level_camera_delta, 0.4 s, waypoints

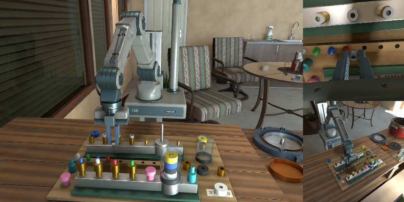R -133 404 693, 0 100 -1, 100 0 -4, 15. Base. Camera 1308, 0 34 94, 100 0 0

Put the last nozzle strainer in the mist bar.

R434469548500500500497 B500500500
